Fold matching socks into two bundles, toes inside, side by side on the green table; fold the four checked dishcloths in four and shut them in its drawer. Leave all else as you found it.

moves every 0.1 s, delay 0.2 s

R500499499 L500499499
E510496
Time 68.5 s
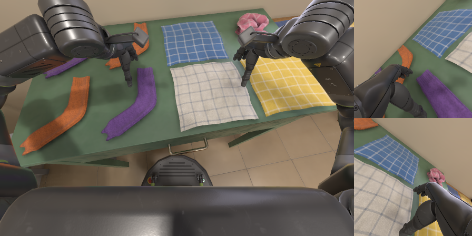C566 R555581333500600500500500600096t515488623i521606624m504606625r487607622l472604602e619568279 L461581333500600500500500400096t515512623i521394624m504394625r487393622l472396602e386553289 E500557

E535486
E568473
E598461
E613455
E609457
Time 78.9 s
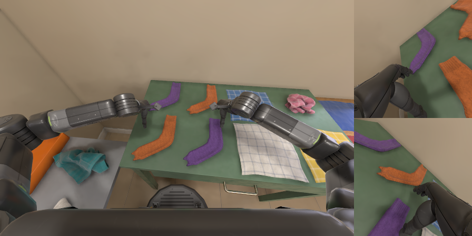C552 R555624350500600500500500600096t515488623i521606624m504606625r487607622l472604602e618585278 L461625350500600500500500400096t515512623i521394624m504394625r487393622l472396602e388572292 E500552

B509497556
B507497543
B504498526
hold
hold
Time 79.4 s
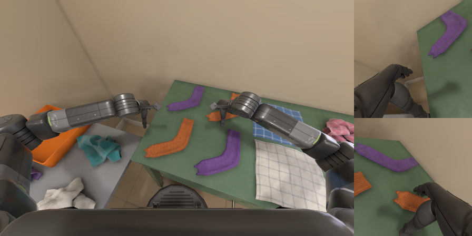C552 R555624350500600500500500600096t515488623i521606624m504606625r487607622l472604602e618585277 L461625349500600500500500400096t515512623i521394624m504394625r487393622l472396602e388572292 E500552

hold
hold
hold
hold
hold
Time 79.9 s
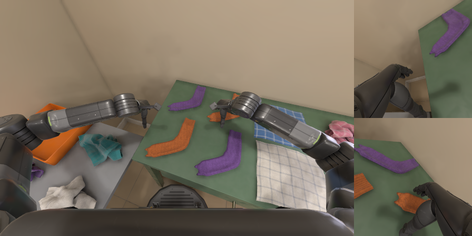C552 R555624350500600500500500600096t515488623i521606624m504606625r487607622l472604602e618585278 L461625350500600500500500400096t515512623i521394624m504394625r487393622l472396602e388572292 E500552

hold
R504497498t500504501i500497501m500496500r500496500l500497502 L508497498500502500500t500497501i500503501m500504500r500504500l500503502
R508496498500501500500t500509501i500491501m500491500r500491500l500493504 L517496497500503500500t500491501i500509501m500509500r500510500l500507504
R512495498500502500500t500511501i500489501m500488500r500488500l500491504 L524495496500505500500t500488501i500511501m500512500r500512500l500509505
R514495498500502500500t500513500i500488500m500488500r500488500l501491504 L526494496500505500500t500488500i500512500m500512500r500512500l501509504
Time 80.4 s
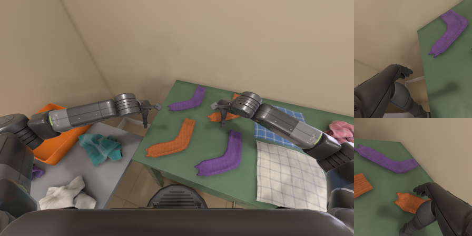C552 R556624350500600500500500600094t515492624i521601625m504602625r488602622l472601604e619584277 L464624349500600499498499400095t515508624i521399625m504398625r488398622l472399604e390573294 E500552

R514495499500502500500t500512500i500489500m500488500r500488500l501492503 L527494497500506500500t500489500i500511500m500512500r500512500l501510503
R514495500500503500500t500512500i500489500m500488500r500488500l500491502 L528495497501507500500t500488500i500511500m500512500r500512500l500509502
R515496502500503500500t500513500i500489500m500488500r500488500l500488501 L530496497501507500500t500487500i500511500m500512500r500512500l500510501e518500514
R515496503500503500500t500505500i500494500m500493500r500494500 L531496498500508500500t500494500i500506500m500507500r500506500l500505500
R516496504500503500500t500507500m500499500r500496500 L533496498500509500500t500493500i500503500m500502500r500504500l500505500
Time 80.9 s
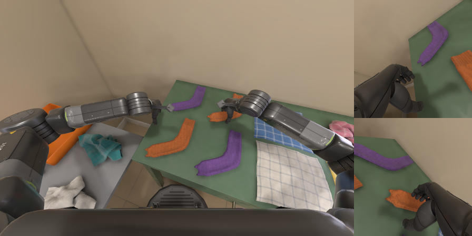C552 R563622350500600500505500600055t515512624i521582626m504582625r488582622l472585609e622581274 L478622348500600500487500401056t515489624i521418626m504418625r488418622l473415609e398574301 E500552

R516496506501503500500t500499500i500498500m500498500r500498500l500498500 L534496498500509499500t500501500i500502500m500502500r500502500l500502500
R517496507501503500500t500503500i500496500m500496500r500496500l500497500 L534496499500509499500t500497500i500504500m500504500r500503500l500504500
R517497509500503499500t500507499i500495499m500497499 L535497500500510500500t500494499i500504499m500503499
R516497511500503500500t501520496i500490498m500495498l500499500 L536498500500511500500t501481497i500510499m500505499r500502500e526498513
R515498512500504500500t500501500i500499500m500499500 L536498500501511500500t500499500i500501500m500501500e525497512
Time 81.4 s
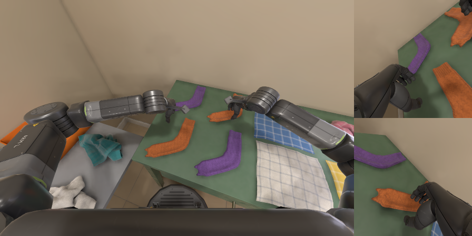C552 R572621354500600500510500599043t515518624i521576625m504577625r488576622l473578609e624579272 L495621348500600500471500404044t515483624i521424625m504424625r488423622l473421609e410575308 E500552

R514498513500504500500t500494501 L535497501501511499500e525499510
R513498514500504500500 L535498501500512499500e526499509
R513498515501504500500 L534499502500512500500e525499508
R512498517501504499500 L534499502500512500500e527498508
R511499518500504499500 L534499503500512500500e527498507
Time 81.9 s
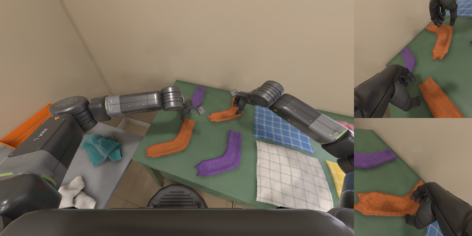C552 R580620361499600500517500599041t515519624i521575625m504576625r488576622l472578609e623578273 L514620349500600500452500412041t515481624i521425625m504425625r488424622l473422609e424574313 E500552

R511499519500504500500 L533499503501512499500e527497506
R511501520500504500500 L533501504501513499500
R511502521501504500500 L532503504500513499500
R510504523500504499500 L531504505500513500500
R511505524500504499500 L529505506500513500500
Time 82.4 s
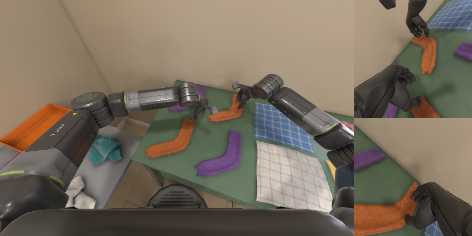C552 R586621371500600500524500597042t515518624i521575625m504576625r488576622l472578609e619579279 L531621351500600500434500425041t515481624i521425625m504425625r488424622l473422609e437572316 E500552

R510507525500503500500 L528506506501513499500
R510507525501503500500 L526507506501512499500
R510507524501504500500 L524507506500511499500
R509506523501504499500 L523507506500511499500
R508506522501503499500 L521506505500511500500
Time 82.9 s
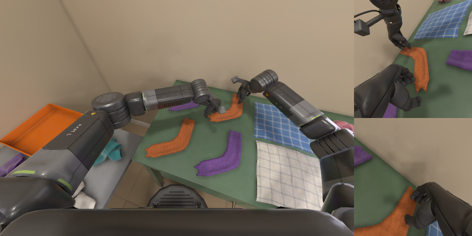C552 R591625384500600500530501595042t515518624i521575625m504576625r488576622l472578609e612580287 L546625354500600500419500441041t515481624i521425625m504425625r488424622l473422609e451573315 E500552

R506505519501502500500 L518505504501509500500
R503502511500502500500 L511502502501506499500
L503501500
hold
hold
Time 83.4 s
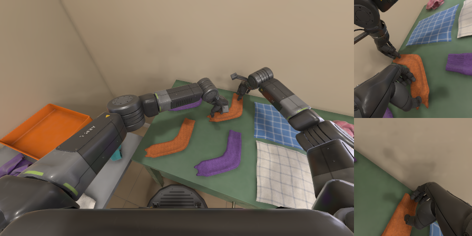C553 R594628392500600499533501594042t515518624i521575625m504576625r488576622l472578609e607580292 L553628356500600500412500453041t515481624i521425625m504425625r488424622l473422609e460574313 E500552

R500499499 L499498499
hold
hold
hold
hold
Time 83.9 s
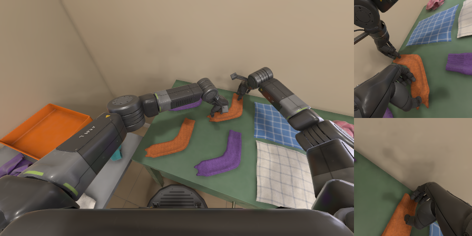C552 R594628392500600500534500594042t515518624i521575625m504576625r488576622l472578609e607580292 L554628357501600500412501453041t515481624i521425625m504425625r488424622l473422609e460574313 E500552

R498496498 L498498498
R498496498
L498498498
hold
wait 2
R499503499 L499503499
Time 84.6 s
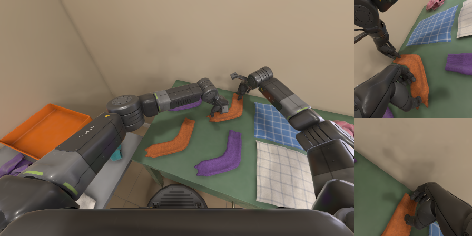C552 R594627392500600500534500594042t515518624i521575625m504576625r488576622l472578609e607580292 L553627356501600500412501453041t515481624i521425625m504425625r488424622l473422609e460574313 E500552

R499508499 L499508499
R499511499 L499511499
R499509499 L499510499
R499506499 L499506499
R499503499 L499503499
R499502499 L499502499
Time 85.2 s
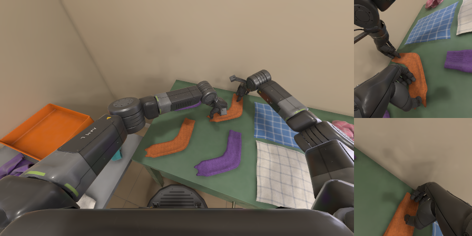C552 R594632392500600500534500594042t515518624i521575625m504576625r488576622l472578609e606582292 L553632356501600500412500453041t515481624i521425625m504425625r488424622l473422609e460576312 E500552

R498502499 L499502498
R498502499 L499502498
R499501499 L499502499
R499502498 L499502499
L499503499
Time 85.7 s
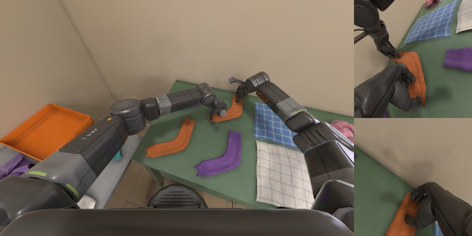C552 R594633392500600500534500594042t515518624i521575625m504576625r488576622l472578609e606582292 L553633356501600500412501453041t515481624i521425625m504425625r488424622l473422609e461577312 E500552

R499502499500500500500
Rt500499500
hold
Ri500501500
Li501499500m500499501
Rm500500501
Rt500502500i500498500m500498500r500497500l500497500 Lt500498500i500502500m500502500r500503500l500503500
Rt500504500i500496500m500495500r500495500l500494500 L499502499t500496500i500504500m500505500r500505500l500505500
Ri500496500r500495500 Lt500495500r500505500l500505500
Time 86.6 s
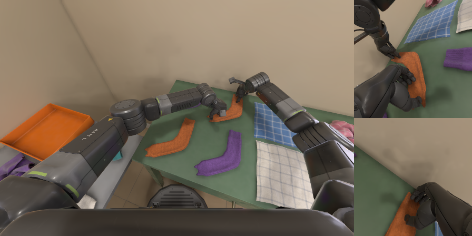C552 R594633393500600500534500594041t515518624i521575625m504575625r488575622l472577609e606582293 L554633357501600500412501453041t515482624i521425625m504426625r488425622l473423609e461577313 E500552

Rt500504500i500496500m500496500r500495500l500495500 L498502499i500504500m500505500r500505500l500505500
Rt500504500i500496500m500496500r500495500l500495500 Lt500496500i500504500m500505500r500505500l500505500
Rt500504500i500496500m500496500r500495500l500495500 Lt500496500i500504500r500505500l500505500
Rt500505500i500496500m500496500r500495500l500495500 Lt500495500i500504500m500505500r500505500l500505500
Rt500505500i500496500m500496500r500495500l500495500 Lt500495500i500504500m500505500r500505500l500505500
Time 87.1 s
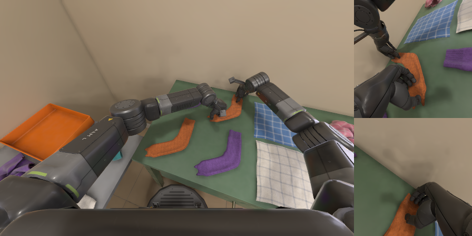C552 R594633393500600500533500594032t515521624i521569625m504568625r488567622l472568609e606582293 L554633357501600500412501453030t515477624i521431625m504433625r488433622l473431609e461577313 E500552

Rt500505500i500496500m500496500r500495500l500495500 Lt500495500i500504500m500505500r500505500l500504500
Rt500506500i500495500m500496500r500495500l500495500 Lt500495500i500504500m500505500r500505500l500504500
Rt500506500i500495500m500496500r500495500l500495500 Lt500495500i500504500m500505500r500505500l500504500
Rt500507499i500495500m500496500r500495500l500495500 Lt500495500i500505500m500505500r500505500l500504500
R500502499t500508499i500495500m500496500r500494500l500495500 Lt500495500i500505500m500505500r500505500l500504500
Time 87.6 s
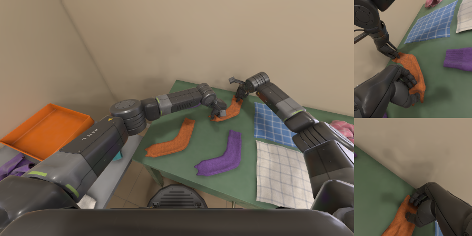C552 R594633393500600500533500594021t515525625i521562625m504562625r488559622l472560609e606582293 L554633357501600500412501453017t515470625i521436625m504440625r488441622l473438609e461577313 E500552

Ri500495500m500496500r500494500l501495500 Lt500494500i500505500m500505500r500505500l500504500
Rt500506500i500495500m500496500r500494500l501495500 Lt500494500i500505500m500505500r500505500l500504500
Rt500506500i500495500m500496500r500494500l500495500 Lt500494500i500506500m500506500r500506500l500505500
R500501498t500507500i500494500m500496501l500495500 Lt500494500i500506500m500506500r500506500l500505500
Rt500502499i500494499m500496500 Lt500494499i500507499m500506499l500505500
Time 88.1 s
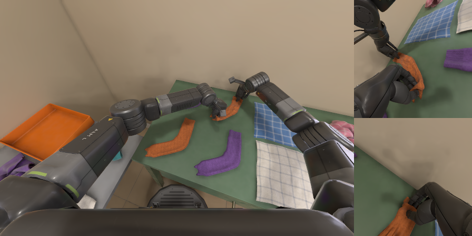C552 R594633393500600500533500594009t515531625i521554626m504555625r487549622l472552609e606582293 L554633357501600501412502453002t515462625i521443626m504447626r488450622l473445609e461577313 E500552

Ri500493498m500495500 Lt500492499i500508499m500501499l500505500
Rm500495500 Lt500495499i500508498
R500502499m500495500 Lt501490497i500506498m500504498
Rt500510498i500499500m500500499 L497502498t502479492i499512495m500509497
Rt502521494i499493497m500498498 Lt503469485i498518492m501511495
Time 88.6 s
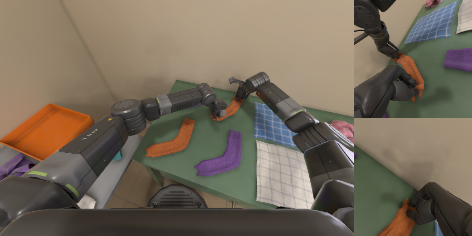C552 R594633392500600500533500594002t515531625i521547624m504548625r488547622l472549609e606582293 L554633357501600501412501453000t515462626i522446627m504447626r488453622l473451609e461577312 E500552

Rt503531488i499488494m500496496 Lt504467484i498519492m501512495
Rt503531487i498486493m501494497 L498503499i498520491
Ri500484493
R501502499t504530487
Rm500493497
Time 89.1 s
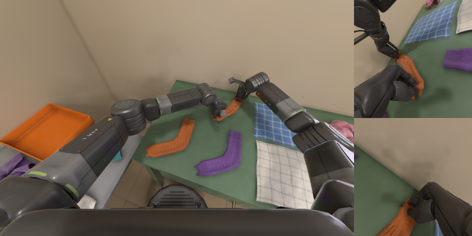C552 R594633392500600500533500594000t515536624i522549625m505548624r488547622l472549609e606582293 L554633357501600501412501453000t515459625i521445627m503449626r488453622l473451609e461577313 E500552

Rt504530486i498484492m500492496
L498502499
hold
hold
Rt504530487
L498503499
hold
hold
L498502499
hold
hold
L498503499
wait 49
R500501499 L498501499
R499494498 L499495500499500502500
R498486496 L500487500
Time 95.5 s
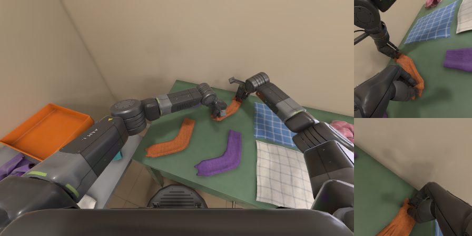C552 R594633392500600500533500594000t515536624i521549625m506548625r488547622l472549609e606582293 L554633357501600501412501453000t516459625i521445627m503449626r488453622l473451609e461577313 E500552

R497478493m499492496 L500479499
R495474491 L499475498500499500500e498482506
R492471489 L497472497e496476508
R490469488t504530487i498482492 L495470496
R488469487 L493470494
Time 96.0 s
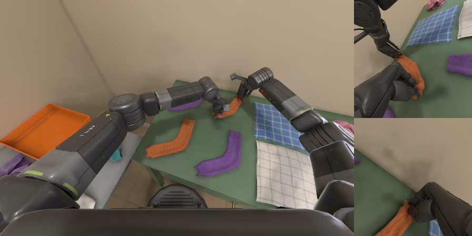C552 R592624389500600500534500594000t515537624i521549625m503548625r488547622l472549609e609579291 L554624356499600500412499452000t516459625i521445627m503449626r488453622l473451609e460570315 E500552

R486471486 L491471493
R485478484t504530486m502492496 L490477491
R483484483 L489484491
R482492482m501491496 L489492489
R481496482 L487496489
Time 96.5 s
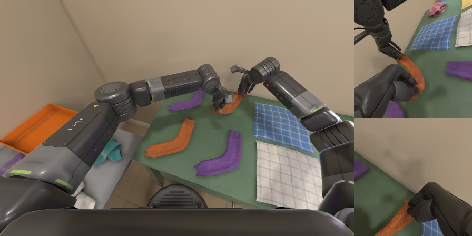C552 R585612382500600500534500594000t515537624i521549625m505549625r488547622l472549609e613576289 L550612353499600500412499452000t516459625i521445627m503449626r488453622l473451609e454564317 E500552

R480499481 L485499487
R478499480t504531486 L483500486
R477500479 L481500484e480498501
R476499479 L480499483
R475499478 L478499482
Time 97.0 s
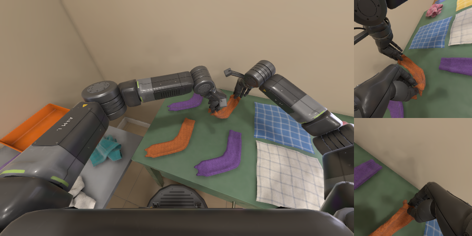C552 R574611371500600500534500594000t515537624i521549625m503548626r488547622l472549609e614577287 L541611346499600500412499452000t516459625i521445627m503449626r488453622l473451609e444564318 E500552

R474499478 L476500481
R472500477e494509502 L474500479
R472500477 L473500478e473507495
R471500477 L471500477e471509493
R471500476 L470500476
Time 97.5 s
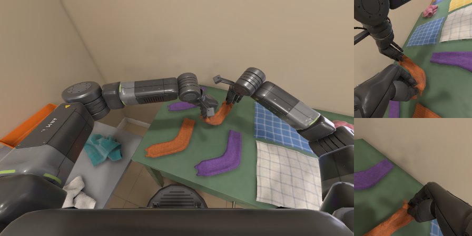C552 R561611360500600500534500594000t515537624i521549625m503548626r488547622l472549609e613581287 L529612336500600500412500452000t516459625i521445627m503449626r488453622l473451609e431565316 E500552

R470500476 L469500476
R470500476e491497511 L468501475
R469501476e492489514 L467501474
R469501476e492485516 L466501474
R469501477e489486517 L467501474
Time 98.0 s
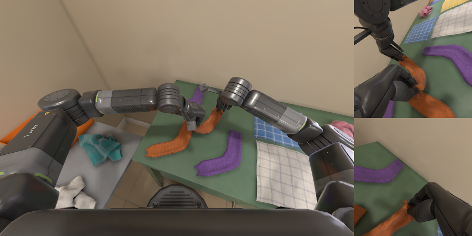C552 R548612350500600500534500594000t515537624i521549625m503548626r488547622l472549609e609581291 L515612325500600500412500452000t516459625i521445627m503449626r488453622l473451609e415568311 E500552

R470501477e486486519 L467502474
R471501478e483484520 L467502474
R472501479e482484520 L468502475
R473501480e481484519 L470501476
R474501480e479484519 L471502476
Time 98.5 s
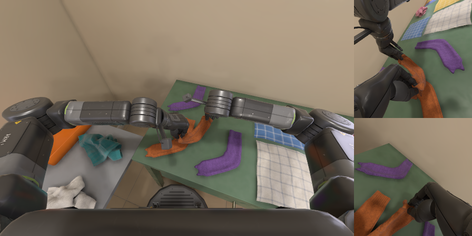C552 R532613338500600500534500594000t515537624i521549625m503548626r488547622l472549609e602573301 L497613312500600500412500452000t516459625i521445627m503449626r488453622l473451609e399568303 E500552

R476501481e478486517 L472501477
R479501483e479488515 L475502480
R486500489e486491510 L484501487
Re494497504
hold
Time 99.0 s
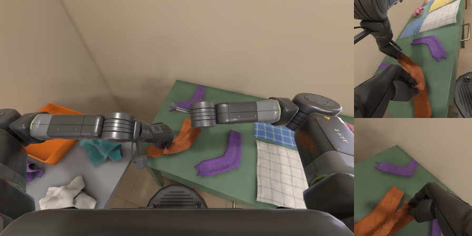C552 R522614331500600500534500594000t515537624i521549625m503548626r488547622l472549609e593566309 L486614303500600500412500452000t516459625i521445627m503449626r488453622l473451609e386568292 E500552

hold
hold
hold
hold
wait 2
R502501500 L502500500
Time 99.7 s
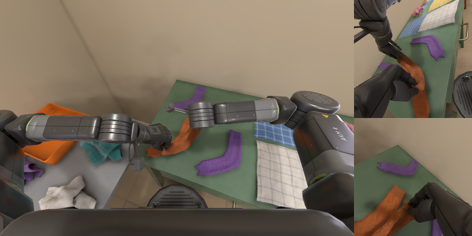C552 R522614331500600500534500594000t515537624i521549625m503548626r488547622l472549609e592566309 L486614303500600499412499452000t516459625i521445627m503449626r488453622l473451609e386568292 E500552

hold
hold
hold
R499504500 L499504500
R498509502e497496502 L498509500
R497512503e496493503 L497512501
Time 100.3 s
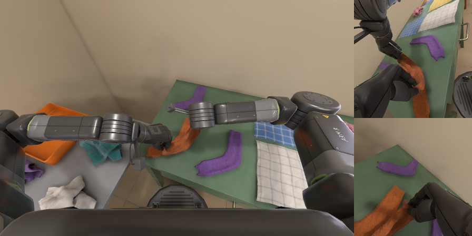C552 R522615331500600500534500594000t515537624i521549625m503548626r488547622l472549609e593567309 L486615303500600500412499452000t516459625i521445627m503449626r488453622l473451609e386568292 E500552

R497512504e495490504 L496513503
R496513505e493490505 L494514504501501500500
R495514506e492497504 L493514504
R493514507e491504503 L492514504
R492514507500500500500e490507503 L491514505
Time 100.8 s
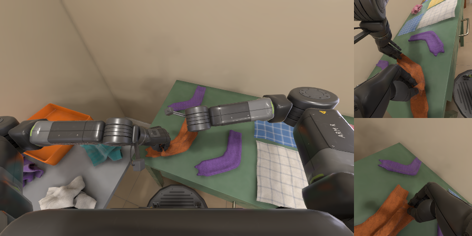C552 R520622334500600500534500594000t515537624i521549625m503548626r488547622l472549609e590564311 L484622305499600500412500453000t516459625i521445627m503449626r488453622l473451609e384571288 E500552

R491513507 L489513506
R490511507 L488512506
R491510506 L489510506
R491509505 L490509506
R493508505 L491508505
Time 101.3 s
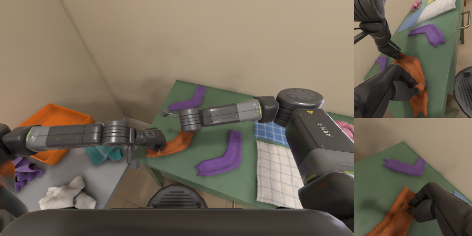C552 R515629337500600500534500594000t515537624i521549625m503548626r488547622l472549609e585567312 L478629308500600500412500453000t516459625i521445627m503449626r488453622l473451609e380571283 E500552

R494506504 L492506503
R497504502 L495503501
L498501500
hold
hold
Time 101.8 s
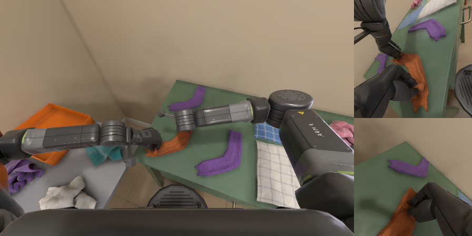C552 R513632339500600500534500594000t515537624i521549625m503548626r488547622l472549609e582568313 L475632310500600500412500453000t516459625i521445627m503449626r488453622l473451609e378571281 E500552

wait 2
Rt504530486 Lt503469485m502509495r500499500
Rt502519492i499494497m501500498r499507501l498506501 Lt502481491i499511495m501501497r499493501l498493501
Rt501497499i500511501m500513500r499520502l498519502 Lt500504498i500492500m501490500r499485501l497481502
Rt500482501i500521501m500522501r500526500l500525500 Lt499521500i500487499m500480501r499476501l499476501
Rt500478501i500523499m500526501 Lt499526500i500483499m500477500r500477500l501482499
Rm500516499r501509498l502508499 Lt499520501i500485499m500485499r501487499
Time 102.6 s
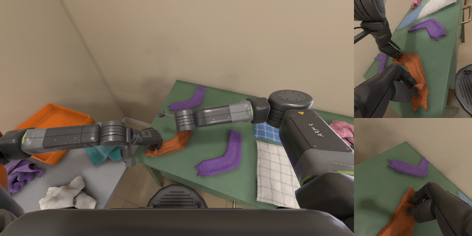C552 R513632339500600500534500594011t515534624i521559626m504560626r487565623l470566611e582568313 L475632310500600500412500453010t516464624i521438626m504439626r487438623l470434611e378571281 E500552

Rt500494499m500506499r500504499l501505499 Lt500507500i500492500r501494498l501494499
Rt500499500i500502500
Lr500499500
hold
hold
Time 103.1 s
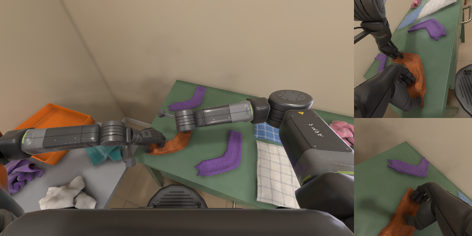C552 R513632339500600500534500594042t515518625i521575625m504575625r487576622l472578609e582569313 L475632310500600500412500453042t515482624i521424626m504424625r487424622l472422609e378571281 E500552

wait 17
R501490500 L502490499
R501480501 L502480500499499499500
R504474504500499500500 L502474502500497499500
R507474507500498500500 L501474505500495500500
R513475513500497500500 L501475508500492500500
R517476518500496500500 L501476511500490500500
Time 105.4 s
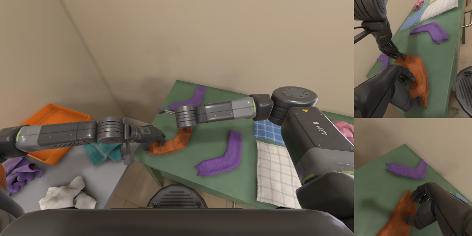C552 R513625341500600500533500594042t515518625i521575625m504575625r487576622l472578609e584563313 L475625311501600500413501450042t515482624i521424626m504424625r487424622l472422609e378568281 E500552

R520481520500495500500 L500482513500489500500e502492506
R519486519500495500500 L499486512500489500500
R513492512 L499492508500492501500
hold
hold
